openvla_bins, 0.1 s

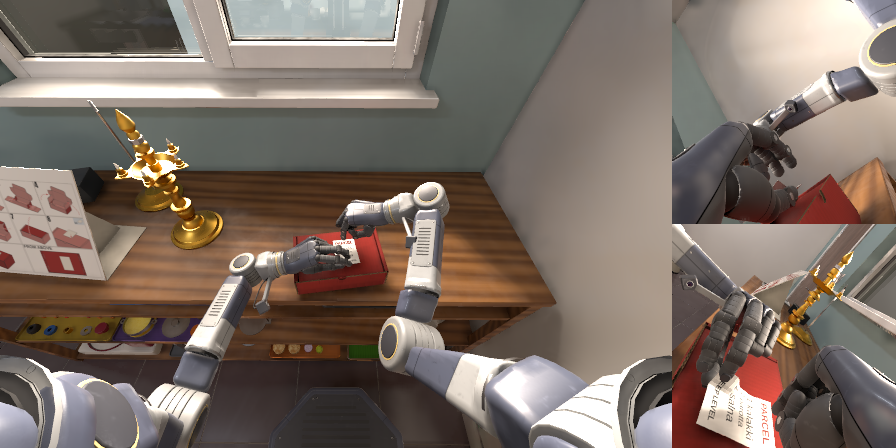R 24 33 667, -40 54 74, -90 -36 -23, 0, tips 21 44 81, 17 48 124, 6 43 74, -10 41 66, -22 39 60. L 13 100 619, 89 18 41, -44 58 69, 16, tips 14 -40 124, 27 -71 126, 7 -71 125, -10 -43 56, -21 -42 51. Base. Head 0 50. Camera 632, 0 -64 -77

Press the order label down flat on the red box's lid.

128 131 131 127 128 128 0 128 128 128 128 128 128 128 128 128 128 128 128 128 128 128 128 128 128 128 128 128 42 128 128 128 128 128 128 128 128 128 128 128 128 128 128 128 128 128 128 128 128
